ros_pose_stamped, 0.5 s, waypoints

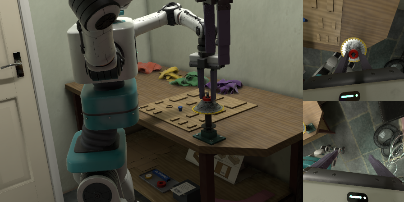R 333 -426 460, 0 0 -100, 0 -100 0, 128. L 410 92 181, -1 0 -100, 76 -66 -1, 39. Base. Camera 136 -1299 650, 4 95 -32, 99 -6 -8
right_pose: {position: {x: 0.3326, y: -0.4257, z: 0.4603}, orientation: {x: 1.000, y: 0.000, z: 0.000, w: 0.001}}
right_gripper: {position: 0.1280}
left_pose: {position: {x: 0.4096, y: 0.0918, z: 0.1806}, orientation: {x: -0.910, y: -0.415, z: 0.004, w: 0.003}}
left_gripper: {position: 0.0387}
base: {forward: 0.0000, left: 0.0000, turn_left: 0.000}

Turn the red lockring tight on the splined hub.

right_pose: {position: {x: 0.3327, y: -0.4256, z: 0.4604}, orientation: {x: 1.000, y: 0.000, z: 0.000, w: 0.001}}
left_pose: {position: {x: 0.4098, y: 0.0928, z: 0.1797}, orientation: {x: -0.993, y: 0.119, z: 0.004, w: 0.000}}
left_gripper: {position: 0.0289}
base: {forward: -0.0001, left: 0.0001, turn_left: 0.000}
